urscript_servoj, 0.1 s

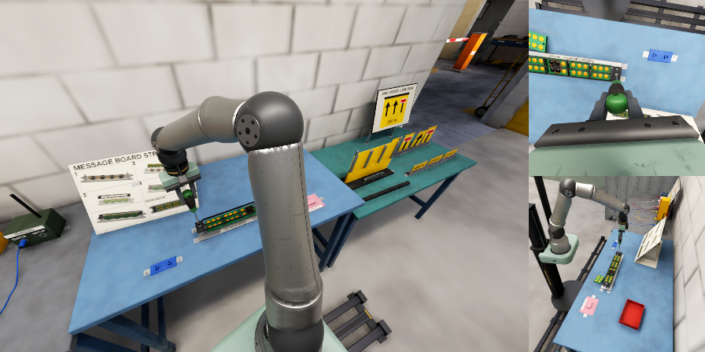R joints 28 23 43 102 -17 63 19, 520 49 223, -2 1 -100, -2 100 1, 31. Torso joints 553. Base. Camera 0 100 713, 61 -44 -66, -59 -81 0
servoj([0.4885, 0.4030, 0.7426, 1.7721, -0.2895, 1.0979, 0.3309])
rq_move(183)
set_torso([0.553])
set_base([0.000, 0.000, 0.0000])

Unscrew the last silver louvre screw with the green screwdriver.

servoj([0.5726, 0.4387, 0.8630, 1.7842, -0.3651, 1.0965, -0.1194])
rq_move(205)
set_base([0.000, 0.000, -0.0001])
